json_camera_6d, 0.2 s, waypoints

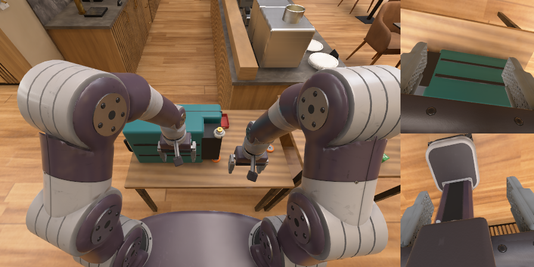R 163 130 671, 0 60 80, 100 0 0, 94. L -77 87 664, 0 60 80, -100 0 0, 94. Base. Camera 1037, 0 -60 -80
{"right": {"position": [0.163, 0.130, 0.671], "rotation": [0.003, -0.802, 0.597, 1.000, 0.003, -0.002], "gripper": 0.094}, "left": {"position": [-0.077, 0.087, 0.664], "rotation": [-0.003, 0.802, -0.597, -1.000, -0.003, 0.002], "gripper": 0.094}, "base": [0.000, 0.000, 0.000]}

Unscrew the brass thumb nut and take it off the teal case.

{"right": {"position": [0.163, 0.130, 0.672], "rotation": [0.003, -0.801, 0.598, 1.000, 0.003, -0.001], "gripper": 0.094}, "left": {"position": [-0.077, 0.086, 0.665], "rotation": [-0.003, 0.801, -0.598, -1.000, -0.003, 0.001], "gripper": 0.094}, "base": [0.027, -0.040, 0.092]}
